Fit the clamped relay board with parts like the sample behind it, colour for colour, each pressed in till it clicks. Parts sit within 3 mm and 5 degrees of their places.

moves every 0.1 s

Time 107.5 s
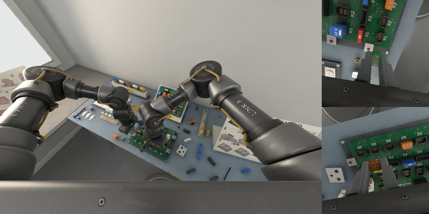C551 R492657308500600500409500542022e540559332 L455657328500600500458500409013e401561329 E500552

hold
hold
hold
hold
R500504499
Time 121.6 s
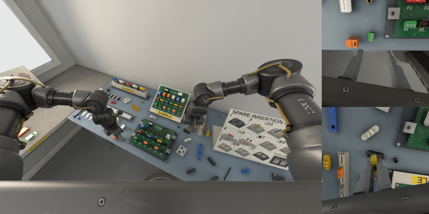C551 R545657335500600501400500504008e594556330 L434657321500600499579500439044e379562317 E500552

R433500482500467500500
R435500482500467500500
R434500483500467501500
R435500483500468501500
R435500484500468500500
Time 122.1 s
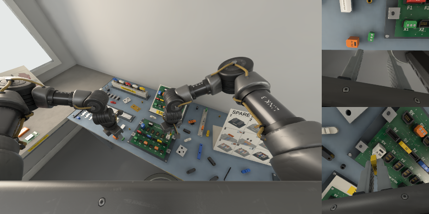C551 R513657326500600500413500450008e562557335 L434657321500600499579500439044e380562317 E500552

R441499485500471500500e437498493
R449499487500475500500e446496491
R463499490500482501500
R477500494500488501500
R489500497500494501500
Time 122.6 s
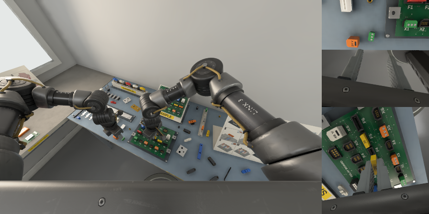C551 R488657320500600500442500418008e539556332 L435657321500600499579499439044e380563317 E500552

hold
R500500500
R500500500500500500500
hold
B503500505
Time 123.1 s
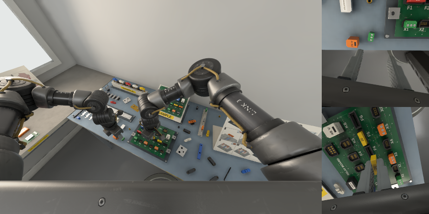C551 R486657319499600500444500417008e538556331 L434657321500600499579499439044e380563317 E500552

B513500519
B524501537
R498501503 L498502502500500500500 B531501549
B530501546
B523501534
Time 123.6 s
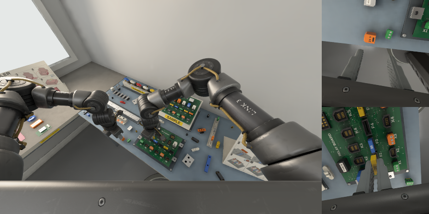C551 R486657319499600500444499417008e538556330 L434657321500600500579500439044e380563315 E500552

L501498498 B511500517
R504497494
hold
L503498498
hold
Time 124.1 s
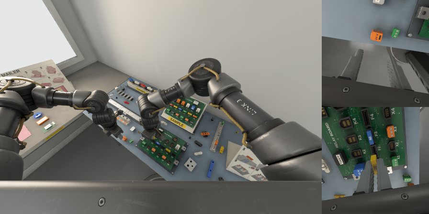C551 R486657320499600500444500417008e537556332 L434656322500600500579500439044e379563318 E500552

hold
R498501502
hold
hold
hold
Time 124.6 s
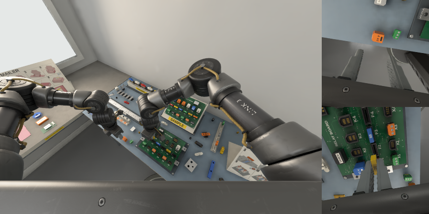C551 R486657320499600500444500417008e538556331 L434657321500600500579500439044e380563317 E500552

hold
R500504501
R500508501
R501513500
R501516499
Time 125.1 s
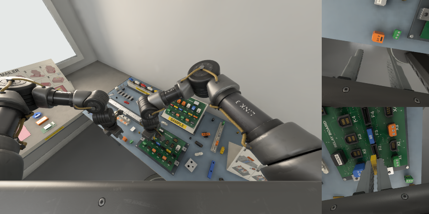C551 R487660319500600500444500417008e538558331 L434657321500600500579500439044e380563317 E500552

R501515499
R501512500500500499500
R500507501
R500503500
hold
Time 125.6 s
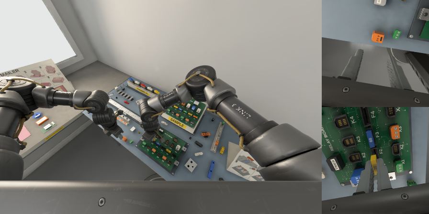C551 R487665319500600500444500417008e537562330 L434657321500600500579500439044e380563316 E500552

hold
hold
R500504499
R500509499e503512499
R500513499e504518498
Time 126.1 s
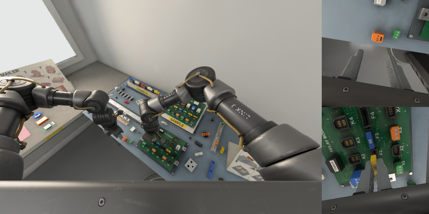C551 R487666319500600500444500417008e537564330 L434657321500600500579500439044e380563317 E500552

R501514500e506519498
R501515500
R501516500
R500514500
R500515500e502517496
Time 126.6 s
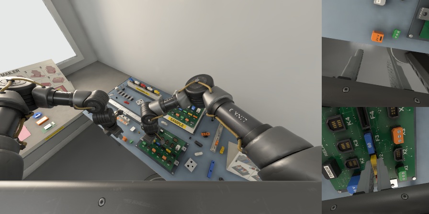C551 R487672320500600500444500417008e537570329 L434657322500600500579500439044e380563317 E500552

R500516500e503519496
R500517501e504519496
R501516500499500501500
R502514499
hold
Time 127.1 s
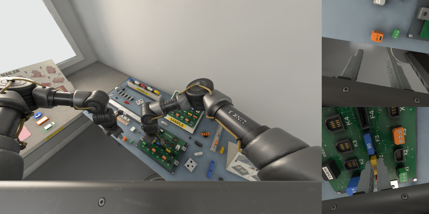C551 R487673320500600500444500417008e538574329 L434657322500600500579500439044e380563317 E500552

R501514500
R501511500
R501507500
R501502500
R501497500
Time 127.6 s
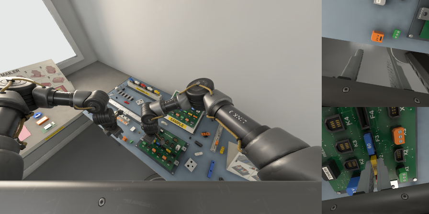C551 R487673320500600500444500417008e539574329 L434657322500600500579500439044e380563317 E500552

hold
R501496500
hold
hold
hold
R501496500500500500510
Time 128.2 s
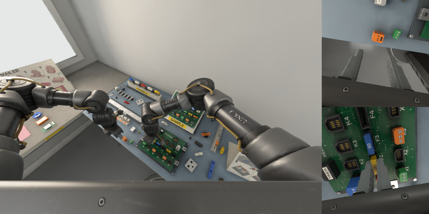C551 R487673319500600500444500417008e540574328 L434657321500600500579500439044e380562316 E500552

hold
hold
R500500499
hold
R499496500
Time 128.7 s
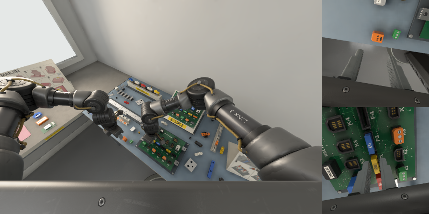C551 R487672319500600500444500417018e539573329 L434657321500600500579500439044e380563317 E500552

R500490500500501500500
R503478499500503500500
R507470498500507500527
R516466498500516500500
R526470497500527500500e524473510
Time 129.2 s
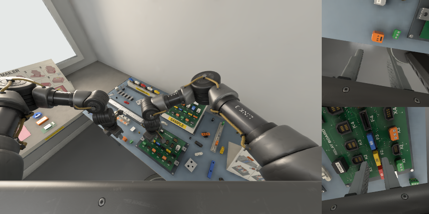C551 R489663319500600500438500421025e543567331 L434657321500600500579500439044e380563317 E500552

R537478496500538500500e531479509
R545486496500546499500e535479508
R550491496500551500500e544488506
R552493498499553500500e549490504
R552493500499553500500e554495501
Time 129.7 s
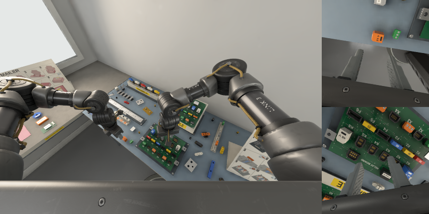C551 R511653317499600500401500489045e563558335 L434657321500600500579500439044e380562317 E500552

R552493502499553499500
R551492504500553499500e551489496
R551493506500554499500e550483494
R550492509500554500500e551485489
R550492511500554500500e555488486
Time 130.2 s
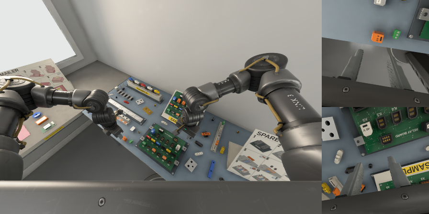C551 R533649319500600500423500564045e588552332 L434656321500600500579500439044e380562317 E500552

R550492514500553500500
R549493516499553500500
R548491520499553500500
R546492521500553500500
R545492523500553499500e539493477
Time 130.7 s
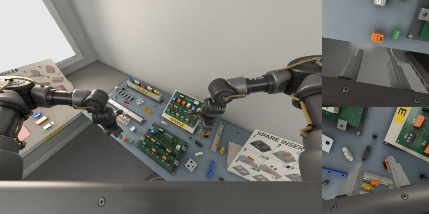C551 R559645328499600500512500599045e613549322 L434656321500600500579500439044e379562317 E500552

R544492525500553499500e531492479
R543492527500553500500e528493479
R542493529500553500500e522496482
R541493532500553500500e518498485
R539492534500552500500e513498489
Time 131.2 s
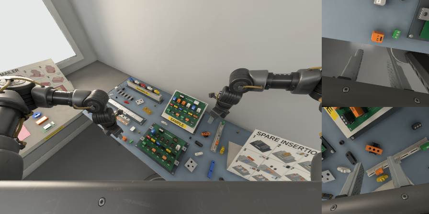C551 R580642342499600500585501553045e626546312 L434656321500600500579500439044e380562317 E500552

R538493534500553499500e507500494
R536493535500552499500e502500498
R531493533501547500500
R526495529501540500500
R519495522500530500500
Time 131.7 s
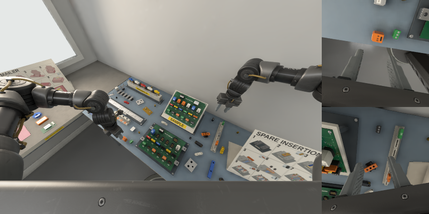C551 R597639357499600500596501474045e628547310 L434657321500600500579500439044e380562317 E500552

R512497514500520500500
R506499506500510499500
R502500502
hold
hold
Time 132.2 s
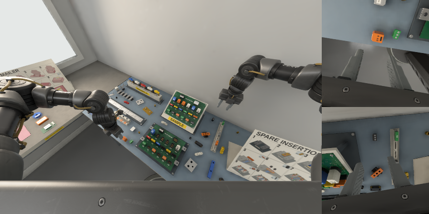C551 R600638361500600500590500456045e627548312 L434657321500600500579500439044e380562317 E500552

hold
R501506501500501500482 L502508502500500500495
R501515502500502500500 L504517504
R502530503500505500500 L506531506
R502542505501507500500e493523505 L506541507
R503554505500509500500e488531508 L505543505
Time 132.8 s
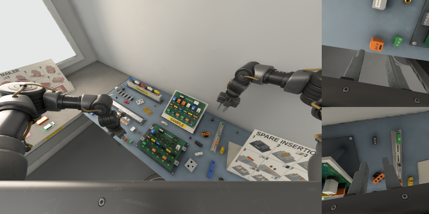C551 R601646363500600500588500452027e625554313 L436665323500600500579500439039e383570317 E500552

R503560506500510500500e484535508 L503537503
R503560504500508500500 L501525500
R502553503501506500500 L500514500
R501542502
R500531501501502500500
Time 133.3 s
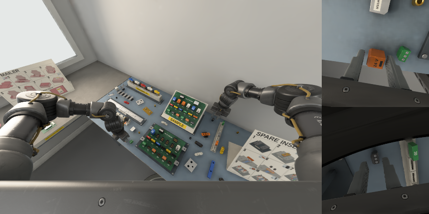C551 R602675365500600500581500441027e617571316 L437679324500600500579500439039e385578316 E500552

R500520500
R500512500501500500473 L500500500500500500460
R500505500
hold
hold
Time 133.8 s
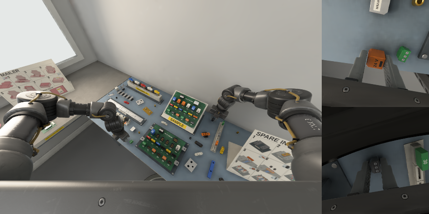C551 R602681365500600501580501441020e615575316 L437679324500600500579500439031e385578316 E500552

hold
hold
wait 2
R500493500 L500494500
R500485500 L500486500
R500472499 L500473500
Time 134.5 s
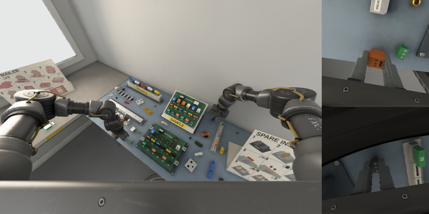C551 R602677365500600501580501441014e616573316 L437676324500600500579500439026e385576316 E500552

R500462498499499500500e513472498 L502464499500501500500e498474506
R496455492499494500500 L509459501500507500500
R491456484499487500500 L519460501500514500500
R483467471500475499500 L535469503500526500500
R475478461500464500500 L548480504500536500500
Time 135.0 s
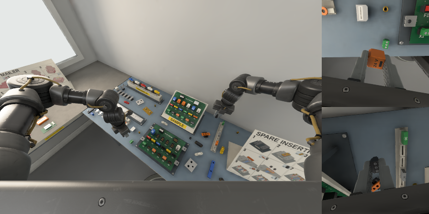C551 R597658357501600501592500461014e625560313 L447658325501600500562500421026e389565322 E500552

R467490451499455500500e512487491 L560491505500544500500
R461497446499450500500e505493496 L566497506500549500500
R456500444499447500500e497496503 L568500506500551500500
R453501445499446500500e490500509 L567501506500551500500
R450501448499446500500e482503516 L562504505500548500500
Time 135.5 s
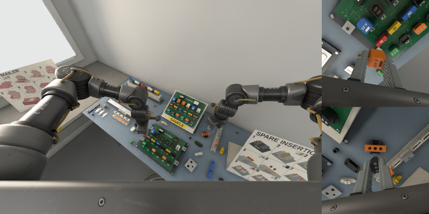C551 R577657331500600501590499544014e626556312 L478657328500600499484499401026e420563333 E500552

R448500451499446500500e471505523 L555507504501542499500
R445500453499446500500e459507529 L542513503501533499500
R444500456499447500500 L528516502500522499500
R444500460500447500500 L514515502500512500500
R447500464500446500500 L505512501
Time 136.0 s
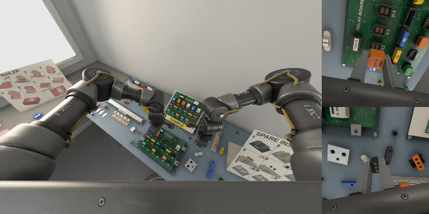C551 R551657310500600501520499598014e606561325 L494664329500600499444499417026e440566333 E500552

R457500472500446500500 L500507500
R468500479499446500500e455506514
R482500489500447500500e474502508
R493500495500447500500e488499504 L501499500
R498500499500446501500
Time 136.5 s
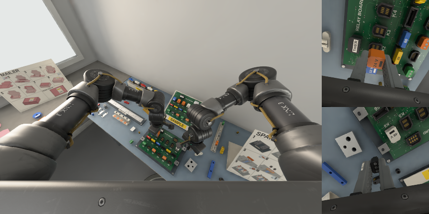C551 R540657303500600500435500576014e587563331 L494665329500600500444500417026e441567333 E500552

R500500500500446500500
R500500500500447500500
R500499500500447500500
R500499500500446500500e501499500
R500500500500446500500
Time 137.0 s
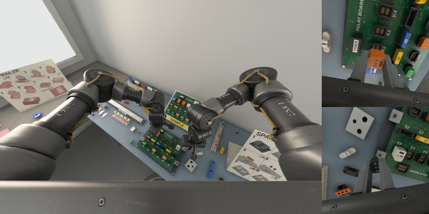C551 R540657303500600500400500496014e588564331 L494665329500600500444500417026e441567333 E500552

R500500500500445500500
R500500500500447501500e499498499
R500500500500452501500
R500500500500459500500
R500500500500470500500
